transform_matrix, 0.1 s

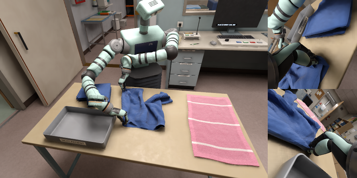R 610 -325 22, 10 18 -98, 51 84 21, 0, tips 12 33 104, 18 43 105, 3 41 106. L 320 -248 33, 2 11 -99, -65 75 7, 0, tips 13 -30 105, 18 -42 106, 3 -42 106. Base. Camera 1143 -416 653, -77 22 -60, 32 95 -5
right matrix: -0.855 0.508 0.103 0.610 0.518 0.836 0.182 -0.325 0.006 0.209 -0.978 0.022; gripper: 0.000; thumb: 0.012 0.033 0.104; index: 0.018 0.043 0.105; middle: 0.003 0.041 0.106
left matrix: -0.756 -0.654 0.022 0.320 -0.649 0.753 0.107 -0.248 -0.086 0.067 -0.994 0.033; gripper: 0.000; thumb: 0.013 -0.030 0.105; index: 0.018 -0.042 0.106; middle: 0.003 -0.042 0.106
base: 0.000 0.000 0.000

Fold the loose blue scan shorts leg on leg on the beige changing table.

right matrix: -0.855 0.508 0.103 0.610 0.518 0.836 0.182 -0.324 0.006 0.209 -0.978 0.022; thumb: 0.020 0.075 0.075; index: 0.015 0.015 0.087; middle: 0.005 0.024 0.095
left matrix: -0.756 -0.654 0.020 0.320 -0.649 0.753 0.107 -0.248 -0.085 0.068 -0.994 0.033; thumb: 0.020 -0.076 0.075; index: 0.014 -0.012 0.086; middle: 0.005 -0.027 0.095
